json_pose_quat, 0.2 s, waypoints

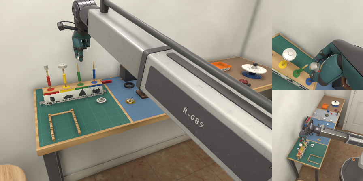R 796 367 194, -1 0 -100, 96 27 -1, 21, tips 16 26 122, 24 62 123, 6 62 123, -8 29 64, -17 31 56. Base. Camera -29 282 475, 86 -18 -48, -18 -98 4
{"arm": {"position": [0.796, 0.367, 0.194], "rotation": [0.004, -0.603, -0.798, 0.002], "gripper": 0.021, "thumb": [0.016, 0.026, 0.122], "index": [0.024, 0.062, 0.123], "middle": [0.006, 0.062, 0.123], "ring": [-0.008, 0.029, 0.064], "little": [-0.017, 0.031, 0.056]}, "base": [0.000, 0.000, 0.000]}

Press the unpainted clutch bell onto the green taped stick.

{"arm": {"position": [0.795, 0.381, 0.186], "rotation": [0.004, -0.603, -0.798, 0.001], "gripper": 0.006, "thumb": [0.016, 0.040, 0.118], "index": [0.023, 0.056, 0.122], "middle": [0.006, 0.056, 0.120], "ring": [-0.008, 0.029, 0.063], "little": [-0.017, 0.031, 0.057]}}
